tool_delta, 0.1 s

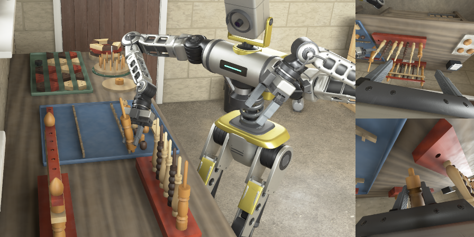R -122 811 1499, -21 72 -66, 92 -8 -38, 32. L 247 523 1182, -53 85 -6, 11 0 -99, 110. Base. Camera 918, 3 43 90, 100 -6 0

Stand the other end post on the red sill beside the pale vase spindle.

R500549497488481483468 L500500500 B500500500
